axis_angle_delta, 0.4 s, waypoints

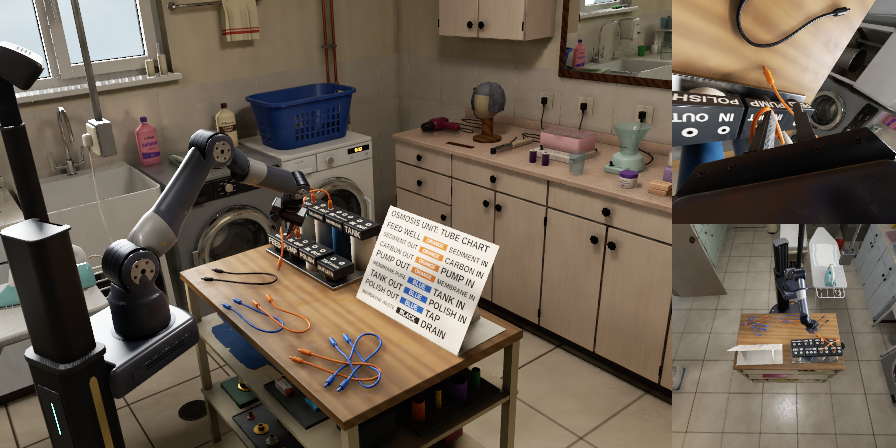R 663 -23 150, 23 48 -84, -34 85 40, 28. Base. Camera -859 -1200 935, 78 50 -37, 51 -86 -6

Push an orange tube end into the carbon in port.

position: -0.8 1.4 -5.1; rotation: -0.98 -0.12 -0.14 12.5
base: 0.0 0.0 0.0
